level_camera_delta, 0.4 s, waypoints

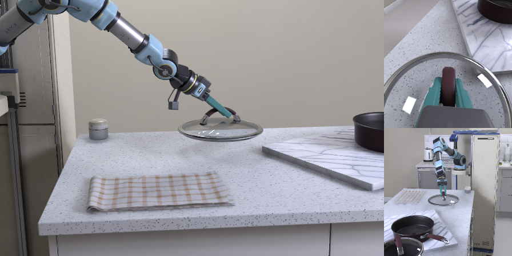R 95 367 1668, 71 65 28, 37 1 -93, 20. Camera 477, 0 24 97, 100 1 0

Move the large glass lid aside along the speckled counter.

R604493607500515499480
